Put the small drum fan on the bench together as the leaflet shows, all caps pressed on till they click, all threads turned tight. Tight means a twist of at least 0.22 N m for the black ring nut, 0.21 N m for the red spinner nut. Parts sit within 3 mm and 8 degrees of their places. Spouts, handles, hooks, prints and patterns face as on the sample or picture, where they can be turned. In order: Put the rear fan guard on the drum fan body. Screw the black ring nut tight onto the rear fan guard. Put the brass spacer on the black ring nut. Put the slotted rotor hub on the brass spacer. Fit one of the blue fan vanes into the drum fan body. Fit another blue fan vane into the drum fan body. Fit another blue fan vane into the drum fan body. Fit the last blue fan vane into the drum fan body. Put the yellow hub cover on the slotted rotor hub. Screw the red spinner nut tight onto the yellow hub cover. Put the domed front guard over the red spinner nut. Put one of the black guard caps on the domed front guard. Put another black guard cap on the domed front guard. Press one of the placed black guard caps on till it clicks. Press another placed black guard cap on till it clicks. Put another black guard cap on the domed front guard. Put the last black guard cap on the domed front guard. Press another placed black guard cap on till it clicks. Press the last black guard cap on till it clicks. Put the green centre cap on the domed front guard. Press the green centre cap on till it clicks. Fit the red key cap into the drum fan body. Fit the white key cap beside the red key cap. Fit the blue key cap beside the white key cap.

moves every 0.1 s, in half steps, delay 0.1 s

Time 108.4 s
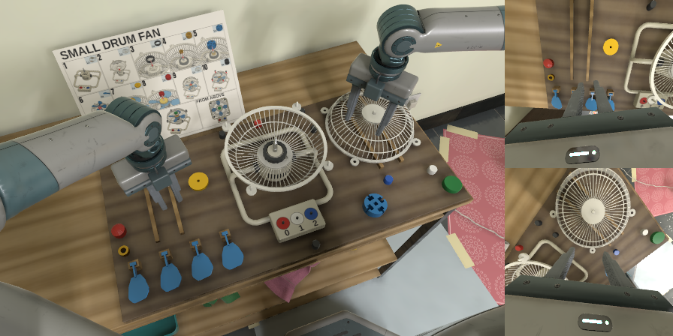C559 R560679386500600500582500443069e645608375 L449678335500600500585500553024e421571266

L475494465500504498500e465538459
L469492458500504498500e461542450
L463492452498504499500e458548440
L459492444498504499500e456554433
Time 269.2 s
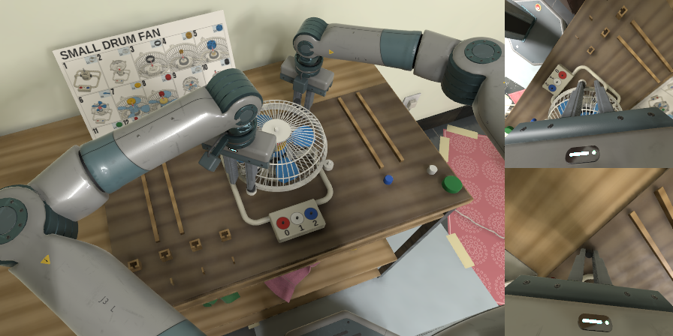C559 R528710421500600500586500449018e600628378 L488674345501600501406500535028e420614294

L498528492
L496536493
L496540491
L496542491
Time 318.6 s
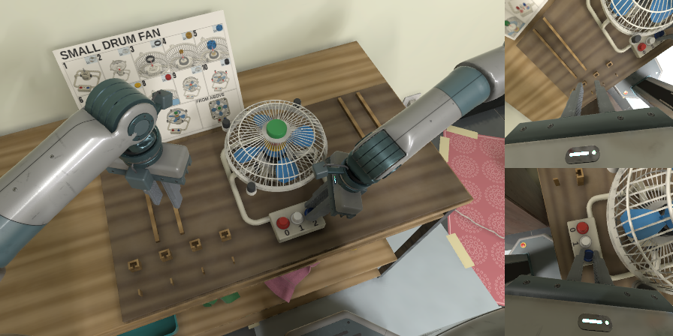C559 R527702340465594501501499600021e622623379 L453661327500600501598500481029e405605258

R501496498e498490500
R501492498
hold
hold
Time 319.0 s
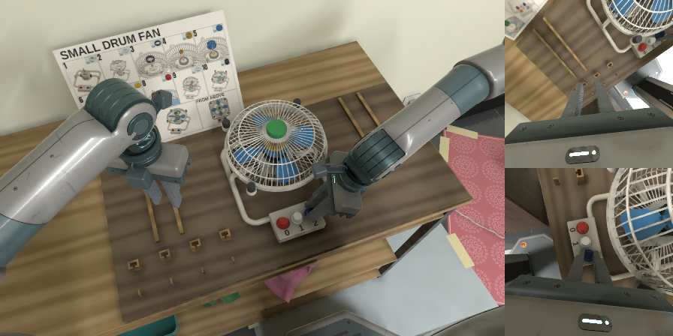C559 R527702340466594501501500600021e622622379 L452661328500600500598500481029e405605258

hold
hold
R501492498500500500510
R501492498500500500508
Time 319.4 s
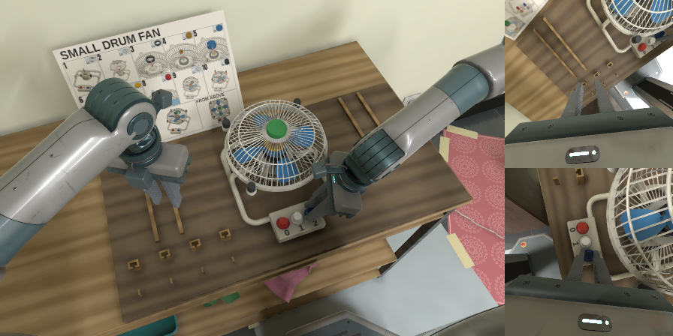C559 R527702340466594501501500600023e622621379 L453661328500600500598500481029e405605258

R504496499500500500500
hold
R504498501
R508486498
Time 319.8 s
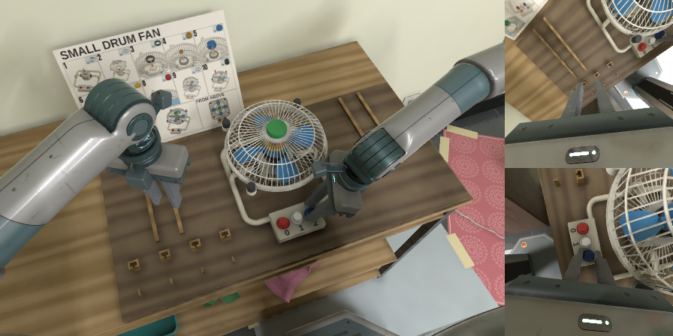C559 R526701340466594501501500600029e622621379 L453661327500600500598500481029e405605258

R514472499
R527450499500500498500
R544434503499500494500
R568420510499500488500e556424486
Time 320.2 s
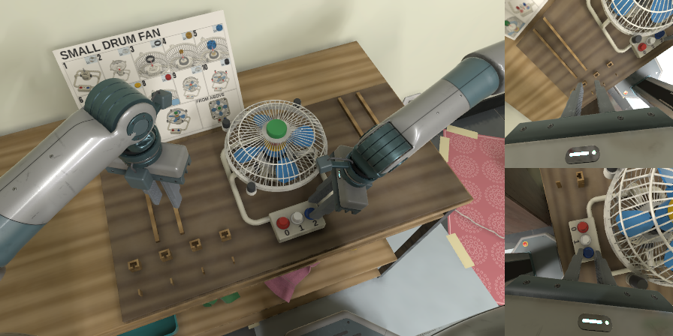C559 R529696340467594501501500600029e624618379 L453661328500600500598500481029e405605258

R593412516500500482500
R605410525500500477500
R612410534499500473500
R613414546499500471500
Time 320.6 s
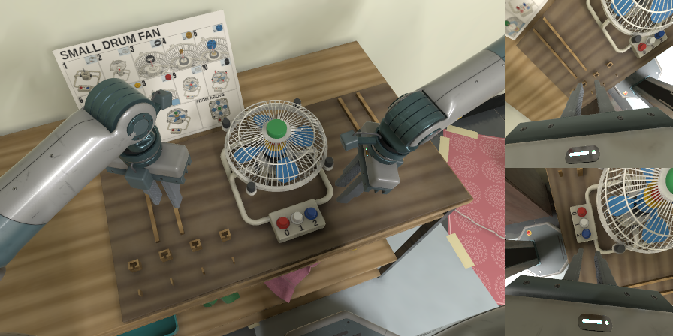C559 R544681343477597501501499600029e636604376 L453661327500600500598500481029e405605258

R610414553499500471500
R600422553499500473500e562454468
R589432550498500476500e548460471
R568448541500500482500
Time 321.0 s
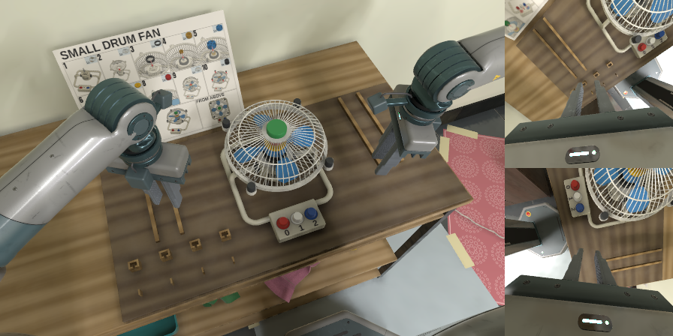C559 R562667353492600501501499600029e649594370 L453661328500600500598500481029e405605258

R549464529499500486500
R527480516500500492500
R512490507
hold
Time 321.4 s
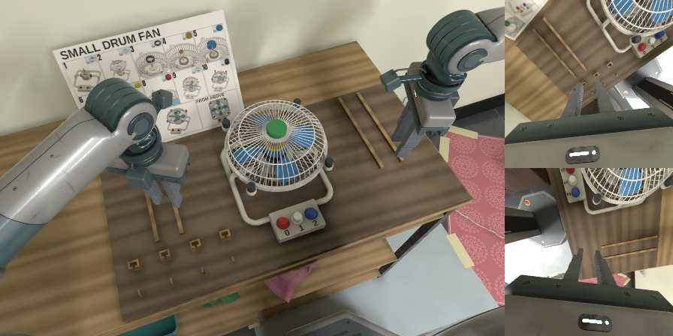C559 R570661358499600500501500600029e655590367 L453661328500600500598500481029e405605258

hold
hold
R501500498502500500540 L501498498500500500540
R501500498500500500540 L501498498500500500540
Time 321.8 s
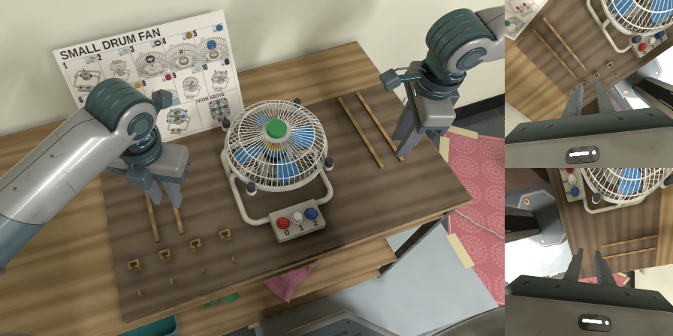C559 R570661358500600500501500600029e655590367 L453661328500600500598500481029e405605258

R501498498500500500540 L501498498500500500540
R502498500500500500540 L502498500500500500540
R502498500500500500540 L502498500500500500540
R502498500500500500522 L502498500500500500521
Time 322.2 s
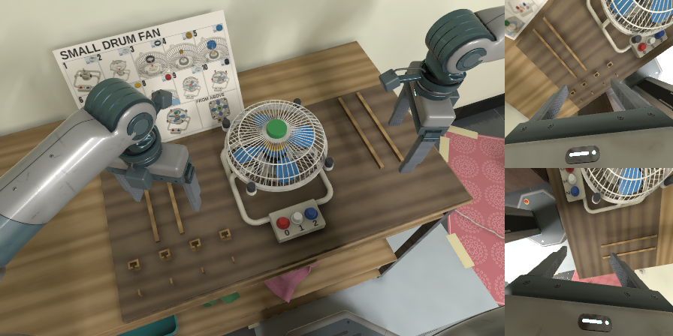C559 R570661358500600500501500600117e654590367 L453661328500600500598500481117e405605258

hold
hold
R501500498
hold
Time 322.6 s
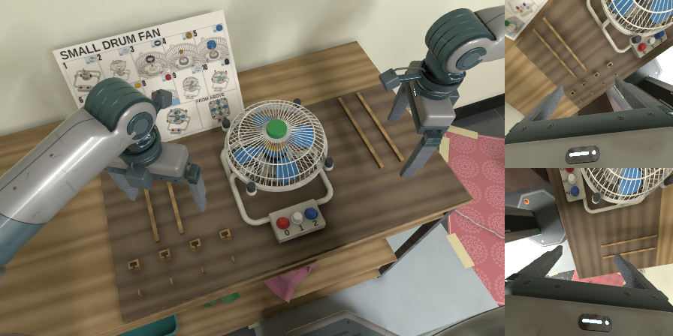C559 R570661358500600500501500600128e654590367 L453661328500600500598500481127e405605258

hold
hold
hold
hold
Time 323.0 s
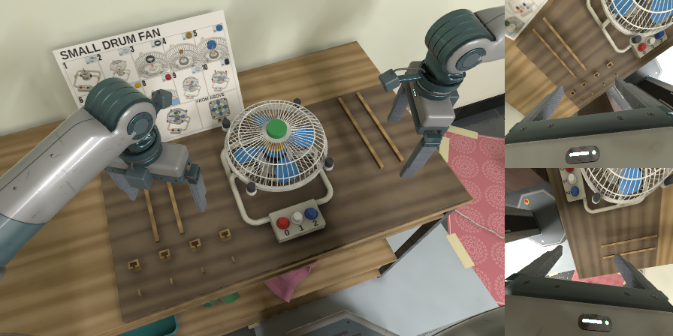C559 R570661358500600500501500600128e654590367 L453661328500600500598500481127e405605258

done
